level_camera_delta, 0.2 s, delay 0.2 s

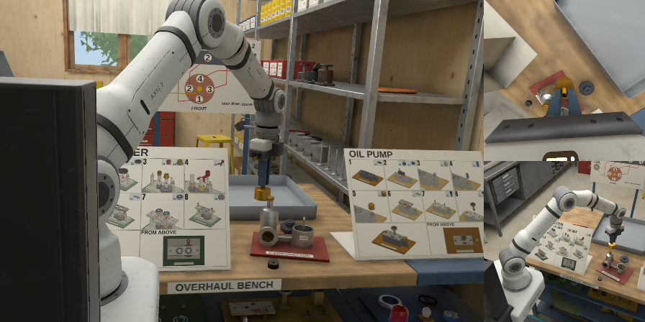R 77 315 1169, 0 100 -1, 47 1 89, 12. Base. Camera 476, 1 22 98, 100 -5 0

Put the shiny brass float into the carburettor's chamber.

R583497440500500500497
